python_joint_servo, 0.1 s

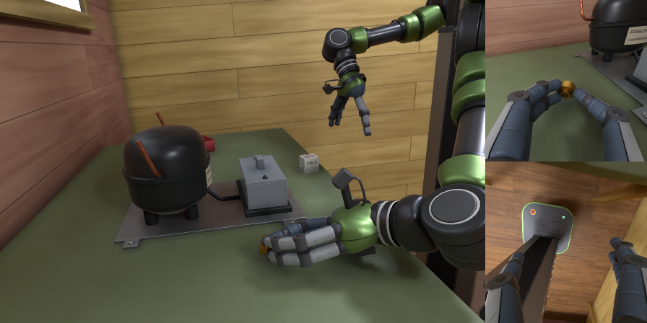R joints 2 -44 126 38 -94 72, 160 -156 911, 0 0 -100, 26 -97 0, 126, tips 0 -75 146, 12 74 147, -12 74 147. L joints 48 0 62 70 -92 -30, 488 349 880, 95 -20 -23, -25 -95 -18, 17, tips 0 19 145, 12 -15 147, -12 -14 146. Torso joints 772. Base. Camera 564 766 1154, -8 -94 -32, -99 11 -8
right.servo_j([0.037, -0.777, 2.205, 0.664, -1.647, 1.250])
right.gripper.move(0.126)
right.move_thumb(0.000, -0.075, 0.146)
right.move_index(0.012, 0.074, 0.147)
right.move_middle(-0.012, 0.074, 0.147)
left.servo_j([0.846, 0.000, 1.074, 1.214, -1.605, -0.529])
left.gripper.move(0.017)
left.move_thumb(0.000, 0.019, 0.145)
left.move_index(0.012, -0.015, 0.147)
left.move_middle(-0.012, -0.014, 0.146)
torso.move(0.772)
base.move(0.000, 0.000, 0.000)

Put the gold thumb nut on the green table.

left.servo_j([0.845, 0.003, 1.072, 1.192, -1.595, -0.547])
left.gripper.move(0.002)
left.move_thumb(0.000, 0.009, 0.142)
left.move_index(0.012, -0.006, 0.143)
left.move_middle(-0.012, -0.004, 0.142)
